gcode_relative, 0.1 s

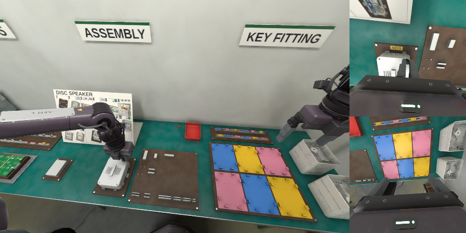R 414 -356 305, 0 0 -100, 0 -100 0, 110. L 406 275 60, 0 0 -100, 1 -100 0, 8. Base. Camera 136 8 648, 70 8 -71, 11 -99 0

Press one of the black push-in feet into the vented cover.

T1 G91 G1 X-0.5 Y0.2 Z0.3
T2 G91 G1 X0.0 Y0.0 Z0.0 A0.0 B0.0 C0.0 S23.5
